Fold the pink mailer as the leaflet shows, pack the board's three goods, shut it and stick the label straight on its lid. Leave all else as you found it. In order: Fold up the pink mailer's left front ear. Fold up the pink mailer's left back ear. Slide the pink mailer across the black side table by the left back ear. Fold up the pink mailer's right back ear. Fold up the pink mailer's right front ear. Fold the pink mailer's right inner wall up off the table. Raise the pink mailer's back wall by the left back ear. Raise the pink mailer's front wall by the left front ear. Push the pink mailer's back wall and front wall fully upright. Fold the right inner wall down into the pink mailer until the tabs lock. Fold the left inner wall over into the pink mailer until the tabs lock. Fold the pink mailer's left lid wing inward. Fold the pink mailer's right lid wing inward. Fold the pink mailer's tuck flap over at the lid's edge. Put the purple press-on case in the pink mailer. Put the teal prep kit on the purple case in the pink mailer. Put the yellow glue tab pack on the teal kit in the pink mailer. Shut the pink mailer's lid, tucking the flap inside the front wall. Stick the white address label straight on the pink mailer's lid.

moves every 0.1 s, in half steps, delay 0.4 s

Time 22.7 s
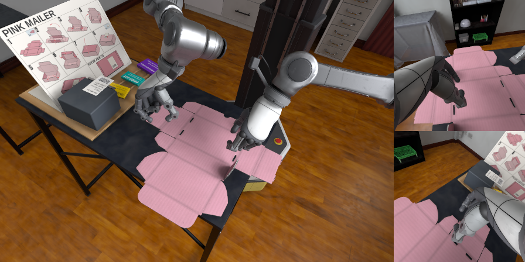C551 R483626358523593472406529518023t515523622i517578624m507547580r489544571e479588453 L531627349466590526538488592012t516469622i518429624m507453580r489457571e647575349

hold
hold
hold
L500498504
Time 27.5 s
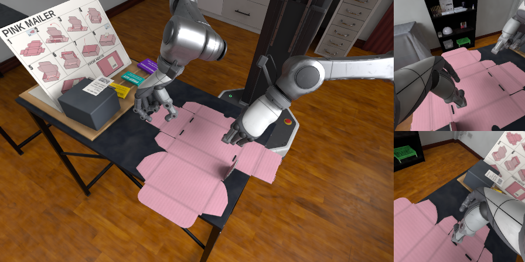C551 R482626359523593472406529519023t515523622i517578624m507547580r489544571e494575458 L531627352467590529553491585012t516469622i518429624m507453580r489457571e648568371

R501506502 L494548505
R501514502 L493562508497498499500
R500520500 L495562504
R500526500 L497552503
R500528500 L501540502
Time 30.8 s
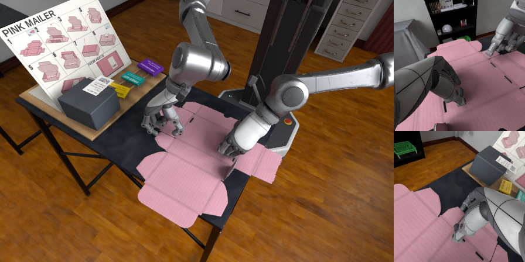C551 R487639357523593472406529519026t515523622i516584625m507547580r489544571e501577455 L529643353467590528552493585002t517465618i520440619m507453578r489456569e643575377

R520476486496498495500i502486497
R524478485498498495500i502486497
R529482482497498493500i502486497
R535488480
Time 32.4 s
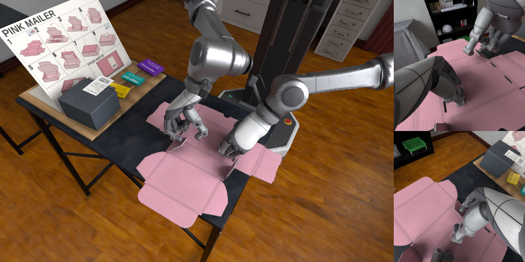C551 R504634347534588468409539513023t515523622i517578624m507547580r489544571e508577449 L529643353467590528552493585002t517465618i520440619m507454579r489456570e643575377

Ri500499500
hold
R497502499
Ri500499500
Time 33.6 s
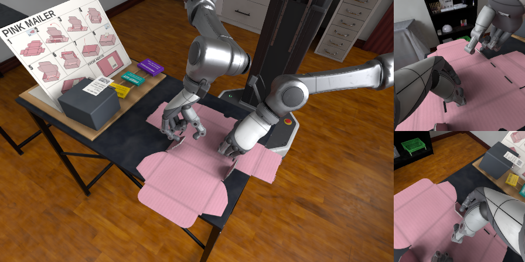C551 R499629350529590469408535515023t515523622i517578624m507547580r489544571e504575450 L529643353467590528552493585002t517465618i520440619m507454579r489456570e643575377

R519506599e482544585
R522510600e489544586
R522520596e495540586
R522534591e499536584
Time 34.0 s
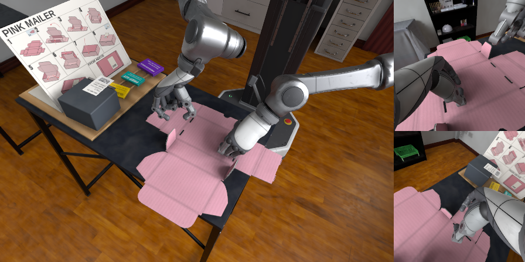C551 R495625365522593471406528518023t515523622i517578624m507547580r489544571e497581462 L529643353467590528552493585002t517465618i520440619m507454579r489456570e643575377

R520546572
R518554549
R515552528
R512544517
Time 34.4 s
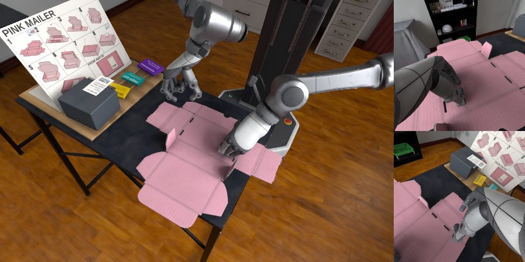C551 R499628385522593471406528518023t515523622i517578624m507547580r489544571e496589480 L529643353467590528552493585002t517465618i520440619m507454579r489456570e643575377

R510530507
R507520501
R508510494
R513504490
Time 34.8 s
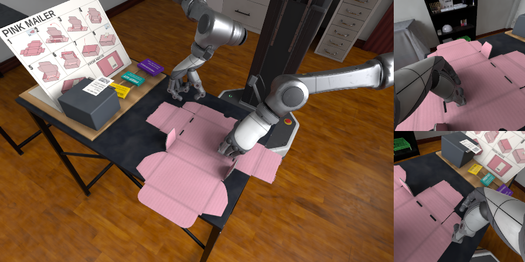C551 R503638392523593472406528518023t515523622i517578624m507547580r489544571e498593487 L529643353467590528552493585002t517465618i520440619m507454579r489456570e643575377

R515502489
R516502491
R512500492i500498500e499498494
R508496494i501495500
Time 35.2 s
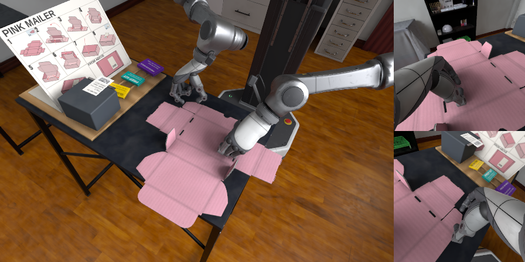C551 R505640392523593472406529518023t515523622i517578624m507547580r489544571e500594487 L529643353467590528552493585002t517465618i520440619m507454579r489456570e643575377

R504494494i501493499
R504488494498498496500i501491498
R506484493i502490498
R508482494498498496500i502488498
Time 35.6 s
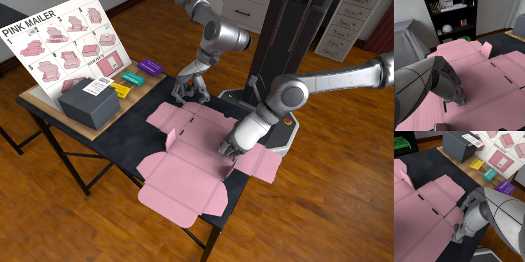C551 R506640391522593472406528519026t515523622i516584625m507547580r489544571e500593486 L529643353467590528552493585002t517465618i520440619m507454579r489456570e643575377

R514478492498498496500i502488498
R517476488498498495500i502487497
R522478486498498495500i502485497
R526480484498498495500i502485497
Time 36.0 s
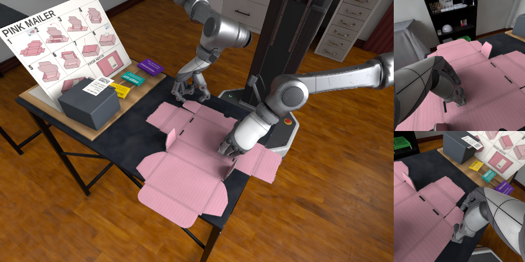C551 R506636391523593472406529518026t515523622i516584624m507547580r489544571e500593485 L529643353467590528552493585002t517465618i520440619m507454579r489456570e643575377

R531484481498496495500i502485498
R536490482497496493500
R536496482497498493500i500498501e511500486
R531502481498498495500i499503502
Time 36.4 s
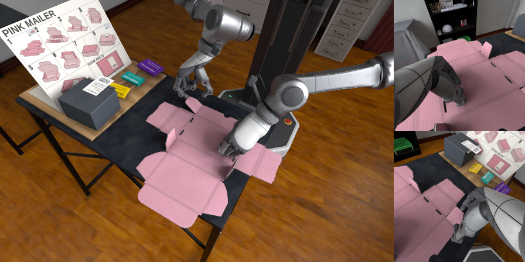C551 R509630389525592470407531518023t515523622i517577622m507547580r489544571e501593483 L529643353467590528552493585002t517465618i520440619m507454579r489456570e643575377

R529508482498498495500i499506503
R529514482498498495500i499508503
R527522483498500495500i498510503
R526528484498498495500i498509503
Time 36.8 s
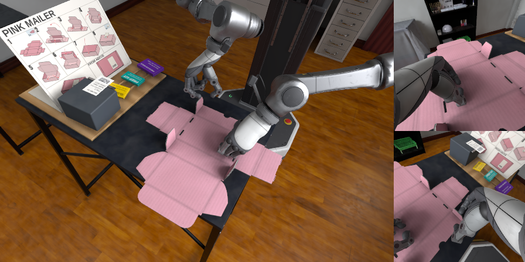C551 R516629386529591469407535515018t515523622i519567620m507547580r489544571e503593480 L529643353467590528552493585002t517465618i520440619m507454579r489456570e643575377

R525528487498498495500i499506501
R519526489498498495500
R512522492
R506514495498500496500
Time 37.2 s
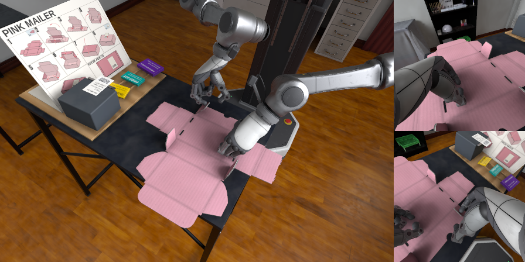C551 R522632382532589468409538514023t515523622i517577624m507547580r489544571e507594478 L529643353467590528552493585002t517465618i520440619m507454579r489456570e643575377

R503508497
R499504498
Ri500499500
hold
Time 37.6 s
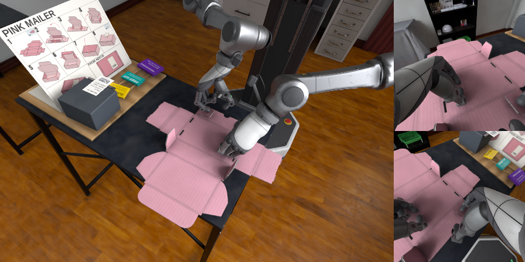C551 R525636381535588467409541512024t515523622i517580624m507547580r489544571e510595478 L529643353467590528552493585002t517465618i520440619m507454579r489456570e643575377

hold
Ri500499500
R499502498i500499499
R498504496i500499499
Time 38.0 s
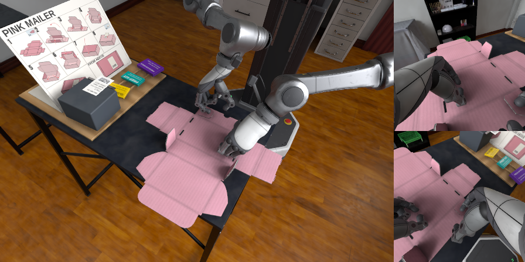C551 R525637381535587466410541512024t515523622i517579624m507547580r489544571e510595478 L529643353467590528552493585002t517465618i520440619m507454579r489456570e643575377

hold
hold
hold
R485484507501500502500e485496500
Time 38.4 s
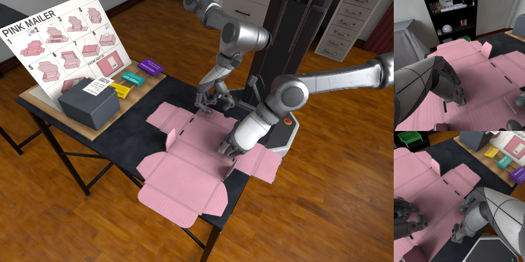C551 R525637380535587466410541512023t515523622i517578623m507547580r489544571e510595478 L529643353467590528552493585002t517465618i520440619m507454579r489456570e643575377

R471468513502502505500t500504499i500497500m500500499e475492503
R453456522507504510500t501507499i501494499m500500497r500500497
R440456527510504513500t500509498i501492498m500500496
R425464519508506514500t500498501i500502501m500500501r500500501
R412476505506508513500t499495501
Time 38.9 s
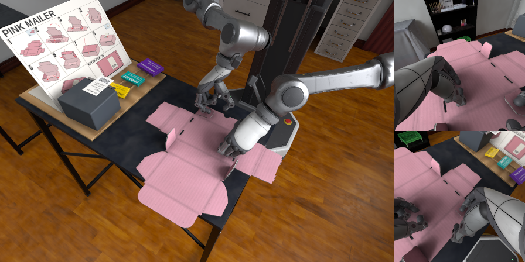C551 R523635381534588467409540513023t515523622i517578623m507547580r489544571e507594479 L529643353467590528552493585002t517465618i520440619m507454579r489456570e643575377

R402492488503510507500e457474493
R396502475499510503500e458472491
R396510470496510502500e462474489
R403518476497510503500
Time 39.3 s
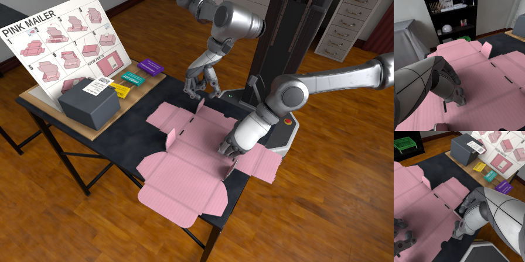C551 R510627386525592470407531518016t516528622i518574623m507547579r489544570e501591479 L529643353467590528552493585002t517465618i520440619m507454579r489456570e643575377

R422538492502510508500
R441556505505508511500
R467560511
R487550506
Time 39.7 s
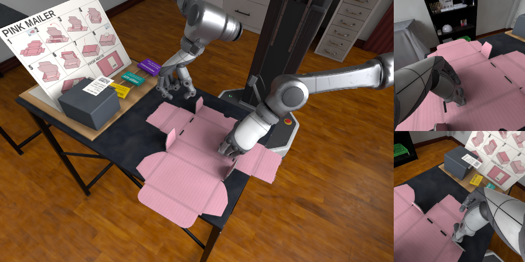C551 R490627381521592468408529524021t515525622i517577624m507547580r489544571e493586477 L529643353467590528552493585002t517465618i520440619m507454579r489456570e643575377

R502536499500500504500
R506522495
R510512493502502504500
R514506492e505498487
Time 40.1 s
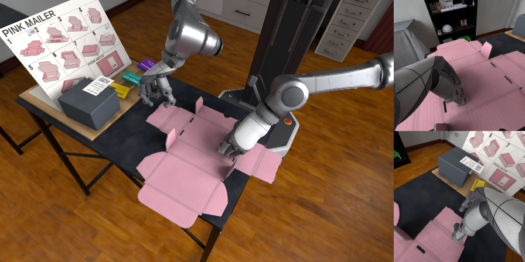C551 R479637382515594469407524529021t515525622i517577624m507547580r489544571e493586478 L529643353467590528552493585002t517465618i520440619m507454579r489456570e643575377

R517504490
R516504491
R510500493498498496500
R506496495i500497500
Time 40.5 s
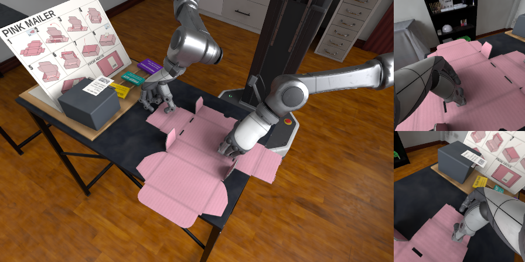C551 R480641381512595470407521530021t515525622i517577623m507547580r489544571e495587476 L529643353467590528552493585002t517465618i520440619m507454579r489456570e643575377

R503494497497498495500i500494500
R503488497497498495500i500493499
R505484498i501492499
R508480494i501491498
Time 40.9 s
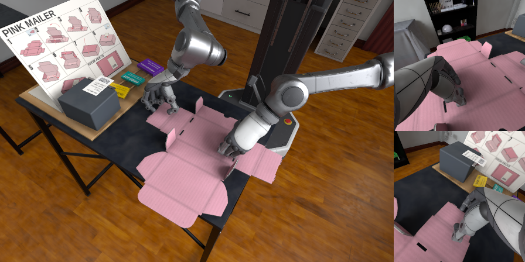C551 R482640380512594470407522529023t515525622i517581624m507547580r489544571e495587476 L529643353467590528552493585002t517465618i520440619m507454579r489456570e643575377

R514478492
R517476490i501490497
R523478487i502488497
R524480485
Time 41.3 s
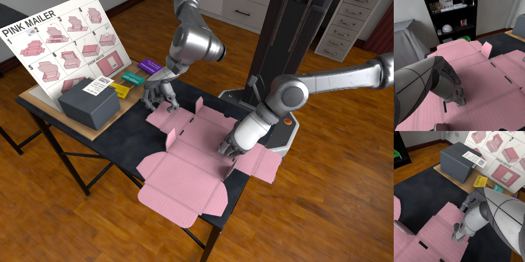C551 R482638380515594468407524529024t515525622i516581625m507547580r489544571e494587476 L529643353467590528552493585002t517465618i520440619m507454579r489456570e643575377

R526486484i502487497
R523494487i502487497
hold
hold
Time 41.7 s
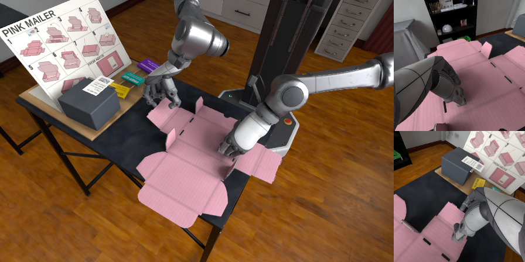C551 R484632379514594468407524529023t515525622i516581624m507547580r489544571e495586474 L529643353467590528552493585002t517465618i520440619m507454579r489456570e643575377

R505510498i499498501
R504508498501500497500i499502503
Ri498504504
R488508508i498506504e487498510
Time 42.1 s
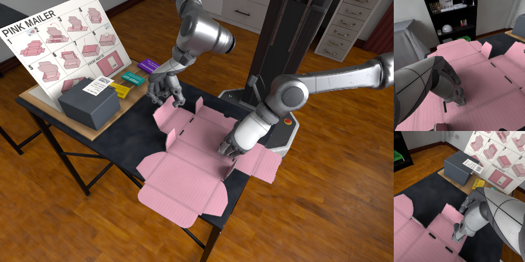C551 R487630377514594468407524528017t515525622i519569620m507547580r489544571e496586473 L529643353467590528552493585002t517465618i520440619m507453579r489456570e643575377

R469510519i498507504e478496523
R462526522i498507503
R468540517
R481548511i500502499
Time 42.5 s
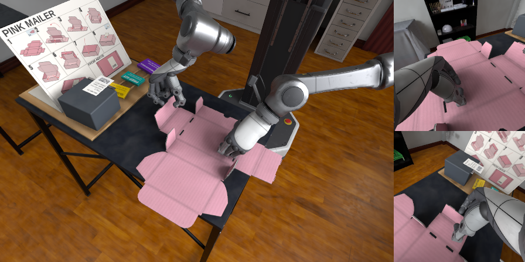C551 R487630377515594468407524528017t515524622i518569621m507547580r489544571e495586473 L529643353467590528552493585002t517465618i520440619m507453579r489456570e643575377

R493546503
R502532499i500500499
R508516494
R514504492
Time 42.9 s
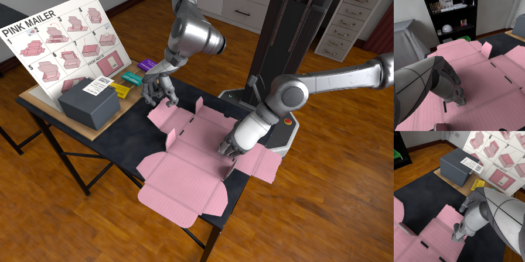C551 R480636381515594469407525528021t515524622i517577625m507547580r489544571e493586477 L529643353467590528552493585002t517465618i520440619m507453579r489456570e643575377

R515500489m499500500
R511492491
R505484496
R505474496e491494495
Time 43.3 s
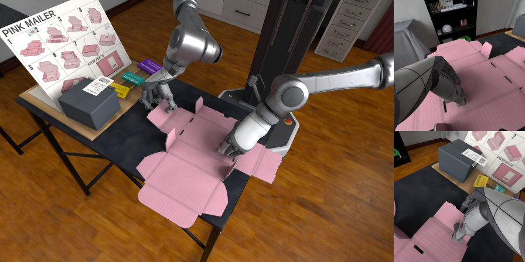C551 R481641381515594469407525528021t515525622i517577623m507547580r489544571e495587477 L529643353467590528552493585002t517465618i520440619m507453579r489456570e643575377

R506470495e490492493
R514466492497498493500
R519468489492496486500
R525460487489494481500
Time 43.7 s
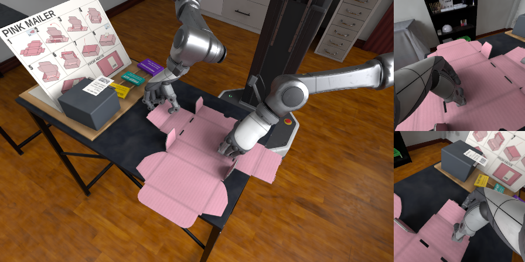C551 R483638380515594469407525528021t515525622i517577623m506547580r489544571e495587476 L529643353467590528552493585002t517465618i520440619m507453579r489456570e643575377

R529450482488494479500i500499500
R538446478488492479500
R547450474488492479500
R554458469490494483500i500498499e511498480
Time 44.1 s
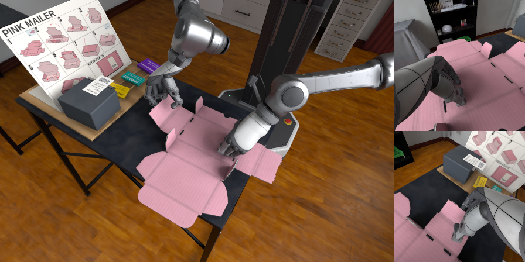C551 R486631378521591465409531526022t515525622i517578624m506547580r489544571e494586476 L529643353467590528552493585002t517465618i520440619m507453579r489456570e643575377

R561470465493496485500e516498473
R565486464496496491500i500497499e525498469
R564500462e534500464
R557514465i500498500e534502469
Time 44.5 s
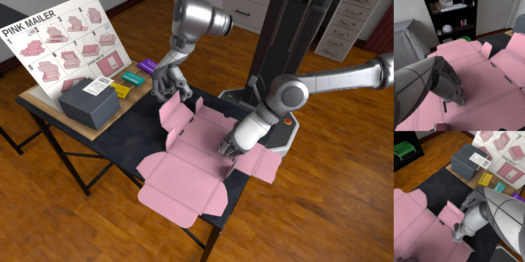C551 R495620373536584459413546518022t515525622i517578624m506547580r489544571e496587474 L529643353467590528552493585002t517465618i520440619m507453579r489456570e643575377

R550526470e532504474
R537532479e515498484
R525536487e496492491
R506534495i500501501e487494501
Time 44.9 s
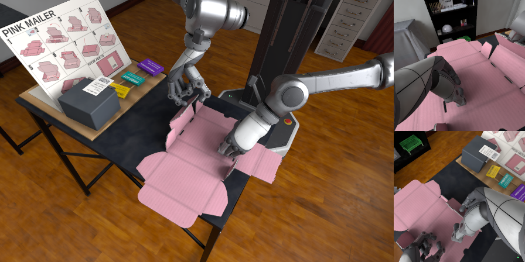C551 R509618366541581458415551515021t515525622i517576623m506547580r489544571e502586467 L529643353467590528552493585002t517465618i520440619m507453579r489456570e643575377

R495532502i500502501e493502508
R489522505i499504501e496504511
R491516504i498508502
Ri498510502
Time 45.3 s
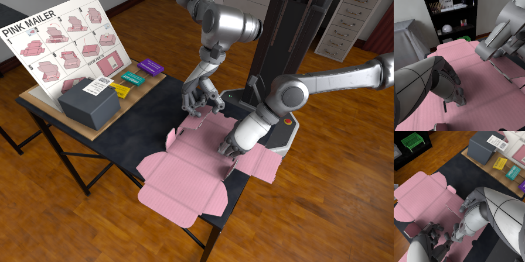C551 R516624362541581458415551515020t515525622i518574623m506547580r489544571e503585465 L529643353467590528552493585002t517465618i520440619m507453579r489456570e643575377

Ri498511503
Ri497512502
Ri497513502
Ri497514502
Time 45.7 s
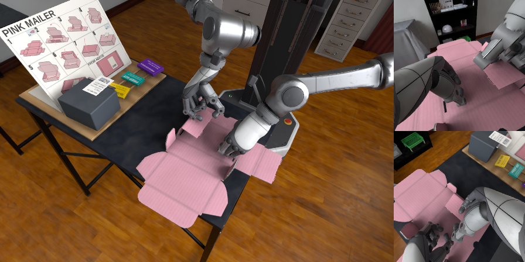C551 R515626362541581458415550514018t515524622i518570622m506547580r489544571e502586466 L529643353467590528552493585002t517465618i520439619m507453579r489456570e643575377

Ri497513502
Ri497513502
Ri498513502
hold
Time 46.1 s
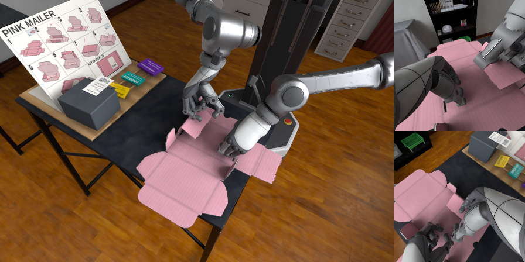C551 R515626362540581458414550514019t515524622i518573623m506547580r489544571e502586465 L529643353467590528552493585002t517465618i520439619m507453579r489456570e643575377

Ri498512501
hold
R494516501
Ri498510501
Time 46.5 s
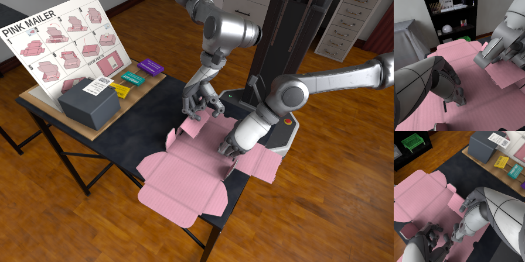C551 R515625362539582458414549515021t515525622i517576624m506547580r489544571e502585465 L529643353467590528552493585002t517465618i520439619m507453579r489456570e643575377

Ri498509501
Ri499503501
Ri500499500
Ri500496500
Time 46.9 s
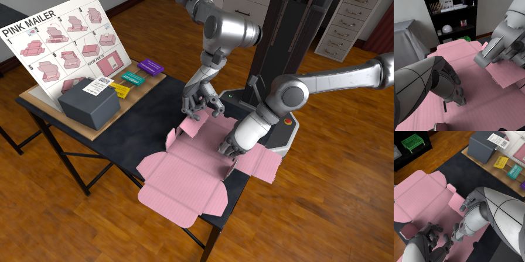C551 R515626362539582458414549515023t515525622i516581624m506547580r489544571e502586465 L529643353467590528552493585002t517465618i520439619m507453579r489456570e643575377

Ri500495500
Ri500495500
Ri500496499
Ri500497499
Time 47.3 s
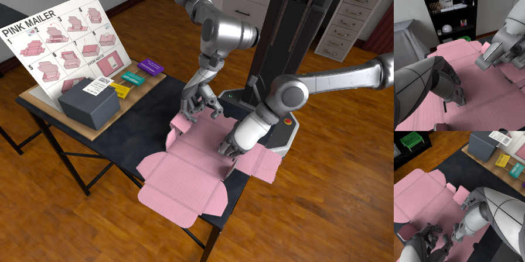C551 R515627363541581458415550515025t515525622i516585625m506547580r489544571e502586466 L529643353467590528552493585002t517465618i520439619m507453579r489456570e643575377

Ri500498499
Ri500498499
hold
hold
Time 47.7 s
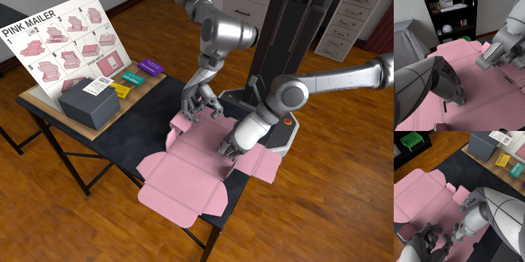C551 R515627363541581458415551515022t515524622i517578624m506547580r489544571e502586466 L529643353467590528552493585002t517465618i520439619m507453579r489456570e643575377

hold
L499502498500500500500
hold
Ri499501501
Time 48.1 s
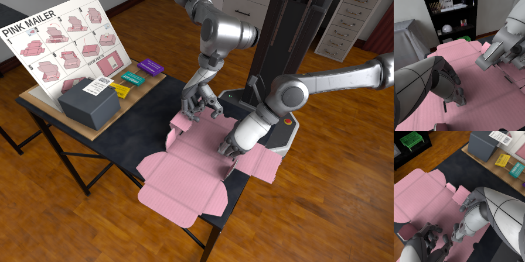C551 R515627363541581458415551515021t515524622i517576623m506547580r489544571e502586466 L529643353467590528552493585002t517465618i520439619m507453579r489456570e643575377

hold
hold
L501498502
hold
